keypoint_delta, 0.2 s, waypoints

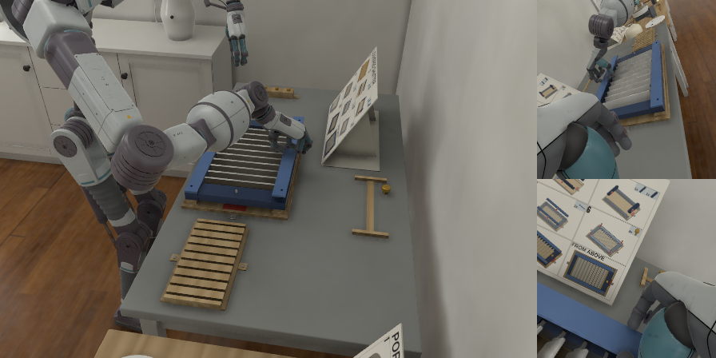R 74 868 1325, 3 99 17, 98 0 -18, 19, tips 24 31 134, 26 84 135, 9 56 78. L -121 744 1805, 1 100 0, -31 0 95, 50, tips 22 -23 153, 29 -93 155, 6 -93 154. Base. Camera 1736, 0 59 81, 100 0 0

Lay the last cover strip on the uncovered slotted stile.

R502501499512501498482501503t501514495i502486494m500500500 L500500500498500504501500495t500500500
